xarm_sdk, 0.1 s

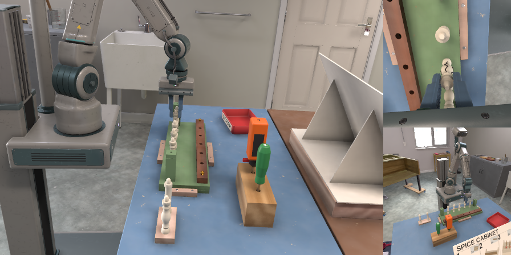R 376 3 120, 1 0 -100, -100 9 -1, 17. Base. Camera 310 -1101 563, 10 91 -41, 99 -9 5
arm.set_servo_cartesian([376.4, 2.9, 119.8, -179.6, 0.1, -95.1])
arm.set_gripper_position(132)
base.move(0.0, 0.0, 0.0)

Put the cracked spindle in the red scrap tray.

arm.set_servo_cartesian([376.4, 2.9, 124.2, -179.6, 0.1, -95.0])
arm.set_gripper_position(0)
base.move(-0.2, 0.0, 0.0)
